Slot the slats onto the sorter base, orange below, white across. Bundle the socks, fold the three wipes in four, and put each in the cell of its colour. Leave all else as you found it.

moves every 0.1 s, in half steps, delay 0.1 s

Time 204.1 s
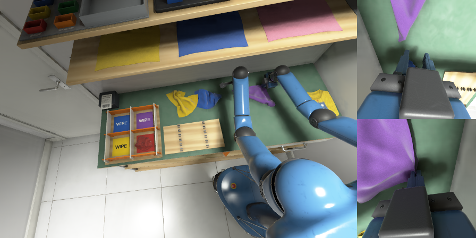C566 R620758412497597526490474596003e644692321 L565736387513599510496510401043e556699305

L497488481494468489500
L497486481494470489500
L496486483494470489503
L496490485493472491500
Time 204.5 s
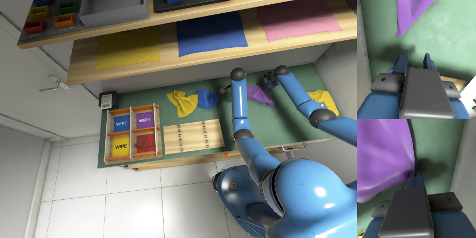C566 R620758412497597526490474596003e644692321 L564733383519598509523505403046e555701302

L498492488493476493500
L500492490495482493500
L499494492497488495500
hold
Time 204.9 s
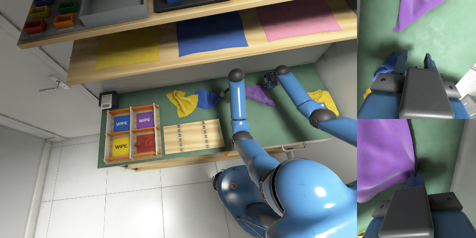C566 R620758412497597526490474596003e644692321 L564731380522597509535500406046e554702301

hold
hold
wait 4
R499496496 L498500500
R499488492 L496500497
